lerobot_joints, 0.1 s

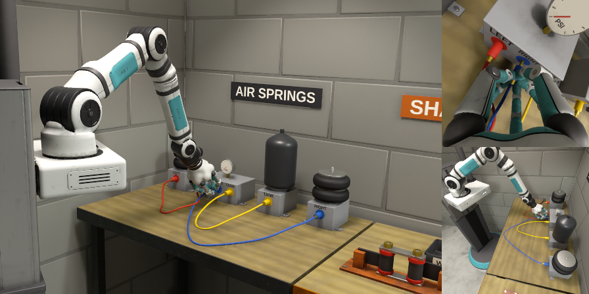R joints -34 55 99 24 -15 92, 643 367 61, 59 27 -76, 18 -96 -20, 9, tips 0 -12 144, 11 -4 143, 6 9 143, -6 13 145, -13 -7 145. Torso joints 823. Base. Camera -171 -1192 591, 47 86 -20, 88 -47 3
{"j1.pos": -34.4, "j2.pos": 55.2, "j3.pos": 98.7, "j4.pos": 24.3, "j5.pos": -15.4, "j6.pos": 92.3, "grip.pos": 6, "thumb_x.pos": 0.0, "thumb_y.pos": -11.9, "thumb_z.pos": 144.1, "index_x.pos": 11.1, "index_y.pos": -3.9, "index_z.pos": 143.4, "middle_x.pos": 6.4, "middle_y.pos": 8.7, "middle_z.pos": 143.2, "ring_x.pos": -5.8, "ring_y.pos": 13.2, "ring_z.pos": 145.2, "little_x.pos": -13.5, "little_y.pos": -7.4, "little_z.pos": 145.3, "t1.pos": 823.2, "forward.pos": 0.0, "left.pos": 0.0, "turn_left.pos": 0.0}

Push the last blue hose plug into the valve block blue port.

{"j1.pos": -34.3, "j2.pos": 55.5, "j3.pos": 97.9, "j4.pos": 24.8, "j5.pos": -15.0, "j6.pos": 91.6, "grip.pos": 0, "thumb_x.pos": 0.0, "thumb_y.pos": -10.8, "thumb_z.pos": 143.6, "index_x.pos": 9.2, "index_y.pos": -2.9, "index_z.pos": 142.3, "middle_x.pos": 5.2, "middle_y.pos": 7.3, "middle_z.pos": 141.9, "ring_x.pos": -4.2, "ring_y.pos": 6.0, "ring_z.pos": 141.8, "little_x.pos": -8.0, "little_y.pos": -2.3, "little_z.pos": 141.9, "t1.pos": 823.3, "forward.pos": 0.0, "left.pos": 0.1, "turn_left.pos": 0.0}
